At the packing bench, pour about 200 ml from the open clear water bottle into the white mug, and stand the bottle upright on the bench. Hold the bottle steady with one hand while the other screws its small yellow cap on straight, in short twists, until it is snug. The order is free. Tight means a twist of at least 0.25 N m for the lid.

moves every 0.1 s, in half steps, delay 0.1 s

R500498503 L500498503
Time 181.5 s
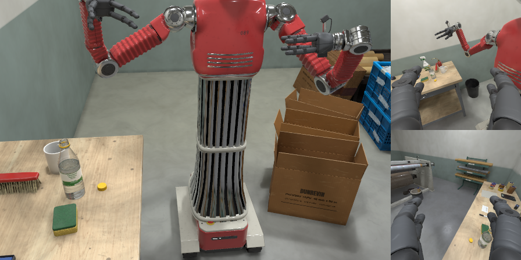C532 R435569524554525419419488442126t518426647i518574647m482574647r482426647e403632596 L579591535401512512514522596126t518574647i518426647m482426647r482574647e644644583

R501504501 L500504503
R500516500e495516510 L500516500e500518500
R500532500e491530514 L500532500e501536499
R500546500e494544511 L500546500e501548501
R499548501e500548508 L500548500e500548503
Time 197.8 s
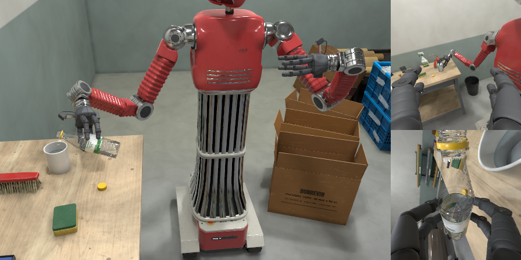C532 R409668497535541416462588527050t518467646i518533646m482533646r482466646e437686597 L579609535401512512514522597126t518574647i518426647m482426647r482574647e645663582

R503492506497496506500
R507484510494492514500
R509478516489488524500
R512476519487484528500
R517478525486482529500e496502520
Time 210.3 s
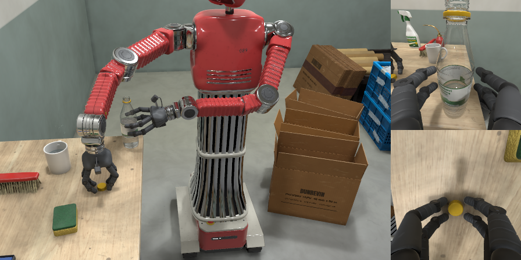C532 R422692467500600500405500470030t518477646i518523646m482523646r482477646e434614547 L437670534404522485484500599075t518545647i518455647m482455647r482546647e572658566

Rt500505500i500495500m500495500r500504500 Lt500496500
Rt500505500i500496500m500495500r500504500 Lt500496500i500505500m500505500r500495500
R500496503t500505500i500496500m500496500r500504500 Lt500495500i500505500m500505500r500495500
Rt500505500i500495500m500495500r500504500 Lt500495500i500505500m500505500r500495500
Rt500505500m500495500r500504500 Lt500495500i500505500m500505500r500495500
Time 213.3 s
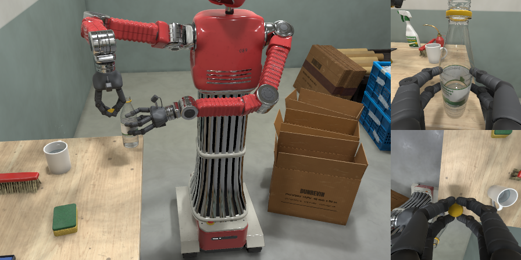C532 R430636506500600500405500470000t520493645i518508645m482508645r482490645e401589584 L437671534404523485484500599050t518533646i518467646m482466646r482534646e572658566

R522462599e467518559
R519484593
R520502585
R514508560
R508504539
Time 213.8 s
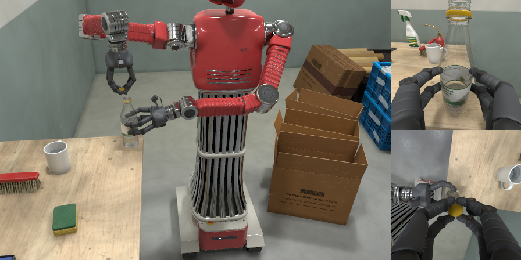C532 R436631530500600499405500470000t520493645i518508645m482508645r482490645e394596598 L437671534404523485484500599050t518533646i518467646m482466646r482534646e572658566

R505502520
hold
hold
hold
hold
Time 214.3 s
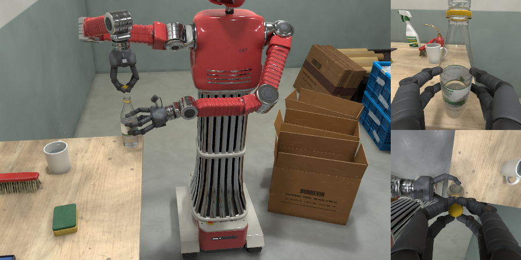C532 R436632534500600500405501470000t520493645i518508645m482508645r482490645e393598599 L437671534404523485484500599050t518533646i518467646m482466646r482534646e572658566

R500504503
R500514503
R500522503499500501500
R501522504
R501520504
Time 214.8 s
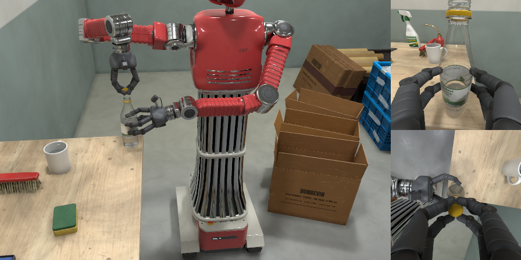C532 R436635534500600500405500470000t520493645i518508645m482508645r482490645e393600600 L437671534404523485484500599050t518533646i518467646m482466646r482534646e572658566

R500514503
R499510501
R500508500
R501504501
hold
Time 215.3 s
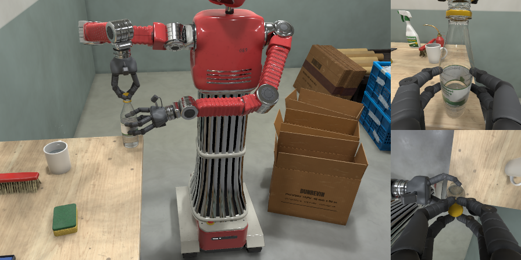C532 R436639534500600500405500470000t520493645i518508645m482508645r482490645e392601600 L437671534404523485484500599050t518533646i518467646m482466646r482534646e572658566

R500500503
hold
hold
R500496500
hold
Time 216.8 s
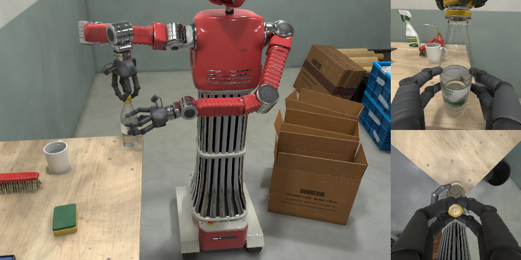C532 R437641534500600500438500578000t520493645i518508645m482508645r482490645e392601600 L437671534404523485484500599050t518533646i518467646m482466646r482534646e572658566

R500498500500596500500e500496503
R500498500500592500500
R501496501500558500500
hold
hold
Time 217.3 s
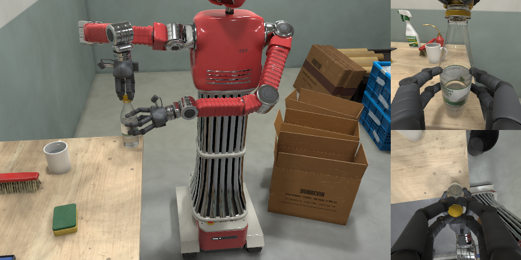C532 R437641534500600500504500600000t520493645i518508645m482508645r482490645e392601600 L437671534404523485484500599050t518533646i518467646m482466646r482534646e572658566

hold
R499498501499498501500t499510495i500485493m500485493r500515493
R499498501499494501500t499501498i500496497m500495497r500505497
R501496501499490501500t499491501i500508501m500508501r500494501
R501498501499482501500t499488502i500512502m500512502r500490502
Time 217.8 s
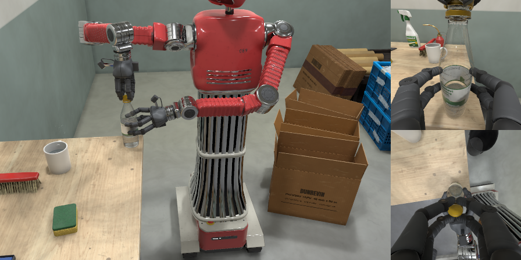C532 R436641534500600500501500600002t520491645i518509645m482509645r482489645e392601600 L437671534404523485484500599050t518533646i518467646m482466646r482534646e572658566

R500498500500452500500t499488502i500512502m500513502r500490502
R499498501500420500500t499492501i500510501m500511501
R500496503500406500500t500498500i500503500m500503500r500497500
R500498503500402500500e500498503 Li500521495r500478494
R501498501500402500500t500501500i500498500m500498500r500501500
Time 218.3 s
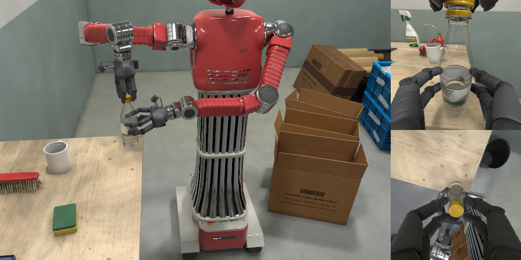C532 R436641534500600500443500582028t519479647i518522647m482522647r482479647e392601601 L437671534404523485484500599050t518533646i518467646m482466646r482534646e572658566

R500496500500400500500
R500498503500402500500i500499500
R500498503500402500500
R500498503500402500500
R499498501500408500500
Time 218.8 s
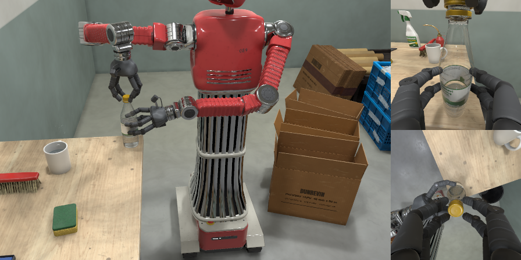C532 R436641534500600500400500504025t518479647i518521647m482521647r482480647e392602600 L437671534404523485484500599050t518533646i518467646m482466646r482534646e572658566

R499496501500444500500
R500496500500480500500
R501498501
Re501494501
hold
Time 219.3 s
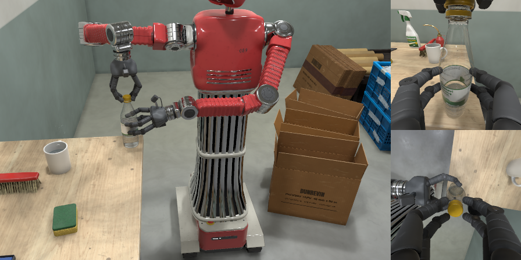C532 R436641534500600500405500470025t518479647i518521647m482521647r482480647e392602600 L437671534404523485484500599050t518533646i518467646m482466646r482534646e572658566

hold
hold
R499496501500502500500t500502500i500498500m500498500r500502500
R499496501500506500500t500505500i500495500m500495500r500505500
R501498501500506500500t500505500m500495500r500505500
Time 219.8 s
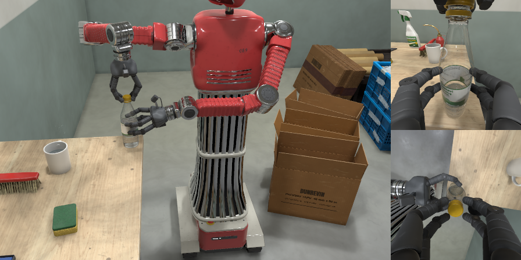C532 R436641534500600500404500471023t518480647i518520647m482520647r482481647e392601601 L437671534404523485484500599050t518533646i518467646m482466646r482534646e572658566

R501498501500508500500t500505500i500495500m500495500r500505500
R501498501500510500500t500505500i500495500m500495500r500505500
R500498503500518500500t500505500i500495500m500495500r500505500
R500498503500548500500t500506500i500495500m500495500r500506500
R499498501500578500500t500502499i500499499m500498499r500502499
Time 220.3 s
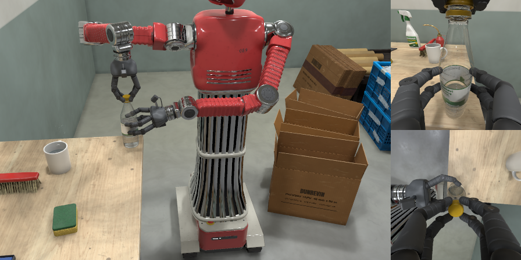C532 R436641534500600500401500485010t518487647i518513647m482514647r482487647e392601601 L437671534404523485484500599050t518533646i518467646m482466646r482534646e572658566

R500498500500594500500t500508497i500490496m500489496r500510496
R501498501500598500500t500513494i500482492m500481492r500518492
R500498503500596500500i500483493m500482493r500517493e501494501
R500496503500598500500
R501496501500594500500i500486494
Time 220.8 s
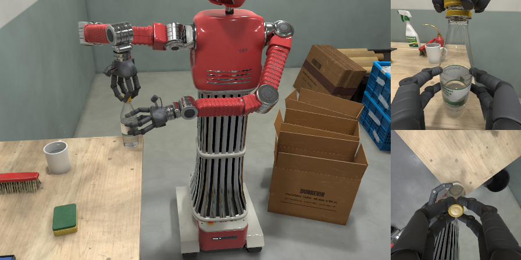C532 R436641534500600500426500567002t519491646i518510646m482510646r482491646e392601601 L437670534404523485484500599050t518533646i518467646m482466646r482534646e572658566

R500498500500594500500
R499498501500598500500
R500496503500590500500
R500496503500554500500
R500496500500520500500
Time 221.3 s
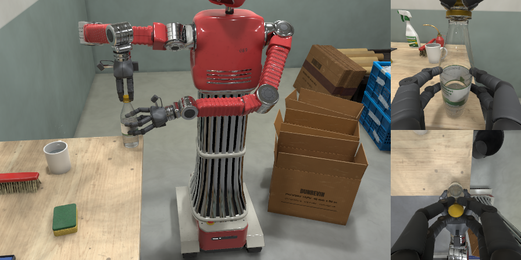C532 R436641534501600500500500600002t519492646i518510646m482510646r482491646e392602601 L437670534404523485484500599050t518533646i518467646m482466646r482534646e572658566

hold
hold
R500496503500498503500t499509496m500486494r500514494
R500496503500494503500t499502498i500493497m500493496r500507496
R501496501500492500500t499490500i500507500m500507499r500493499
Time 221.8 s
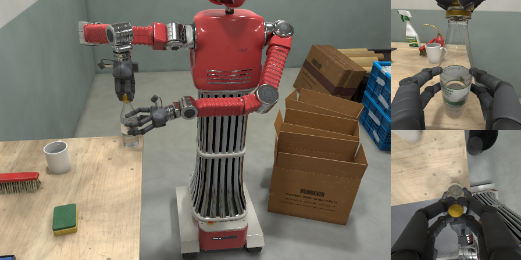C532 R436641534500600500503500600002t519492646i518510646m482510646r482491646e392601600 L437670534404523485484500599050t518533646i518467646m482466646r482534646e572658566

R501496501500490500500t499482500i500517500m500517500r500483500
R499496501500484500500t499482501i500518501m500519501r500482501
R500498503500474500500i500516501m500516501r500485501
R501498501500450500500t500496500i500507500m500507500r500494500
R501496501500424500500i500502500m500501500e500496503
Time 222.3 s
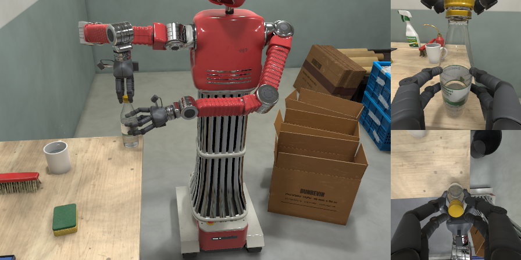C532 R436641534500600500484500599040t518472647i518528647m482528647r482472647e392602600 L437671534404523485484500599050t518533646i518467646m482466646r482534646e572658566

R504496504500414500500i500499500
R505496509499412501500
R505496512500410500500
R501496513500408500500
R498496513500410500500
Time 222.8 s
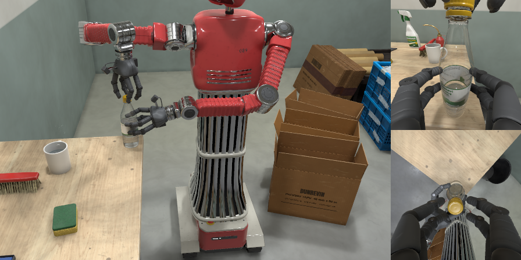C532 R437641536500600500417500556040t518472646i518528647m482528646r482472646e392602601 L437671534404523485484500599050t518533646i518467646m482466646r482534646e572658566

R496496514500412500500
R492496512500412500500
R491496511500420500500
R493496507500448500500
R496498504500478500500
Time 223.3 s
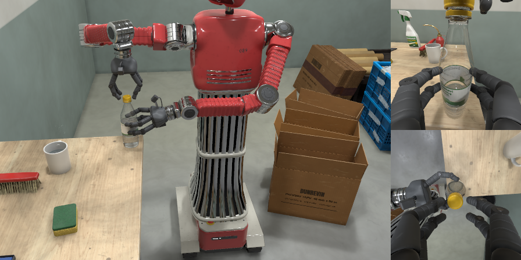C532 R436640538500600499402500482040t518472646i518528647m482528646r482472646e391605604 L437671534404523485484500599050t518533646i518467646m482466646r482534646e572658566

R499498501500494500500
hold
hold
hold
R501500501t500503500i500496500m500497500r500503500
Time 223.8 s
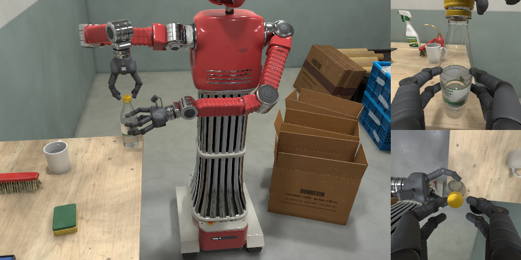C532 R435640538500600499403500477040t518472646i518528647m482528646r482472646e391605604 L437671534404523485484500599050t518533646i518467646m482466646r482534646e572658566

R501502499t500504500i500495500m500495500r500504500
R501502499t500504500i500495500r500504500
Rt500504500i500495500m500495500r500504500
Rt500504500i500495500m500495500r500504500
Rt500504500i500495500m500495500r500504500
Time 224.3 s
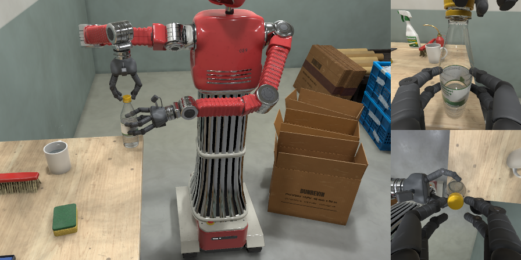C532 R436641538500600499403500477030t518477646i518523647m482523646r482476646e391605603 L437671534404523485484500599050t518533646i518467646m482466646r482534646e572658566

Rt500499500i500500499m500495500r500504500
Ri500500499m500495500r500504500
Rm500495500r500504500
Rm500495500r500504500
Rm500495500r500504500
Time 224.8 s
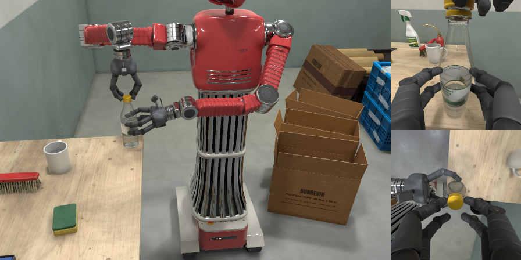C532 R436641538500600499403500477030t518476647i518523646m482515647r482482646e391605604 L437671534404522485484500599050t518533646i518467646m482466646r482534646e572658566

Rm500495500r500504500
Rm500495500r500504500
Rm500495500r500504500
Rm500495500r500504500
Rm500495500r500504500
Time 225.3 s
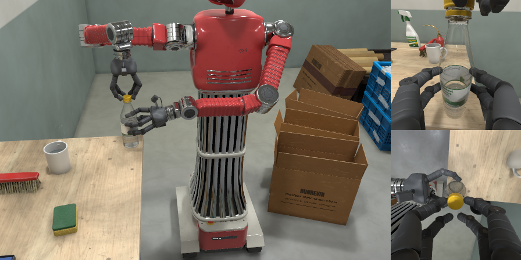C532 R436641538500600499403500477030t518476647i518523646m482508647r482488646e391605604 L437671534404522485484500599050t518533646i518467646m482466646r482534646e572658566

Rr500504500
Rr500504500
Rr500504500
Rr500505500
R501498501500508500500t500510497i500486496m500485493r500514494 Lt500487497m500523493
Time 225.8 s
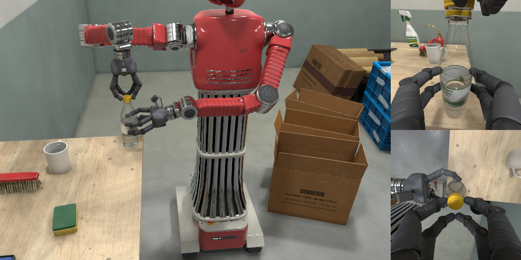C532 R436641538500600499403500477030t518476646i518523646m482506647r482492647e391605604 L437671534404522485484500599050t518533646i518467646m482466646r482534646e572658566

R503498503501516501500t500521492i500471488m500471482r500527483
R506496503501526501500t500524489i500466483m500466476r500532478
R506496503500534500500t500523490
R506496503500538500500t500524490i500466483m500466477r500532479
R507496502500540500500m500465476r500532478
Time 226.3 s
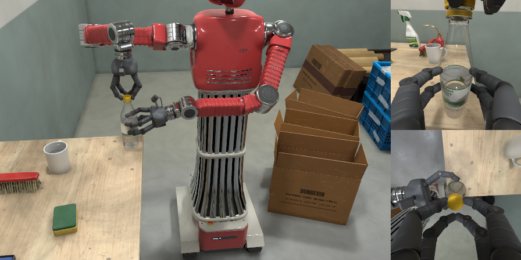C532 R436641538500600500400500499024t518480645i518520646m482504646r482494646e391605603 L437670534404522485484500599050t518533646i518467646m482466646r482534646e572658566

R506496500500540500500t500524489i500465482m500465475r500533477
R506496500499538499500i500464481m500464475
R506496500499538499500t500525489m500464474r500534476
R506496500500538500500t501525488i500463480m500463473r500535475
R507496499500538500500t501526488
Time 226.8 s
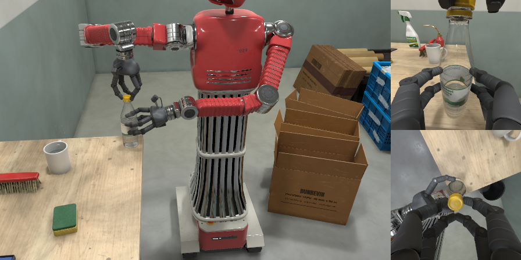C532 R438641538500600500406500535024t518480646i518520646m482504646r482494646e392604602 L437670534404522485484500599050t518533646i518467646m482466646r482534646e572658566

R507496499500538500500
R506496500500538500500
R504496499500538500500
R506496497500540500500
R506496497500540500500
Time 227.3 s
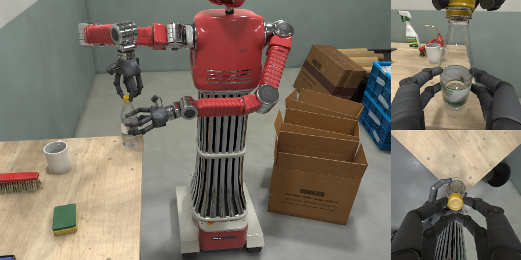C532 R440641537500600500425500566024t519480646i518520646m482504646r482494646e392603600 L437670534404522485484500599050t518533646i518467646m482466646r482534646e573658566

R503496497499538501500 L499498501500498500500
R503496497499536501500
R503496497500530500500e501492499
R501496499500520500500
R503496500500514500500
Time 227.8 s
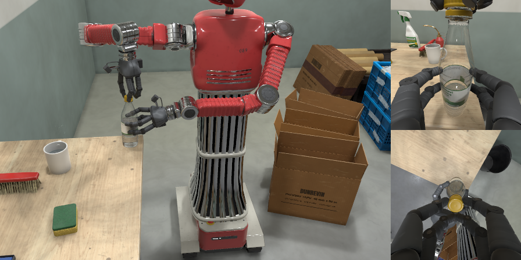C532 R440641536500600500449500586021t519481645i518518645m482504646r482494646e393602599 L437670534404522485484500599049t518533646i518467646m482466646r482534646e573658566

R503498500499514499500
R503498500499514499500 L500498500
R500498500500516500500
R501498499500524500500
R503498497500532500500i500464480m500462472r500536474
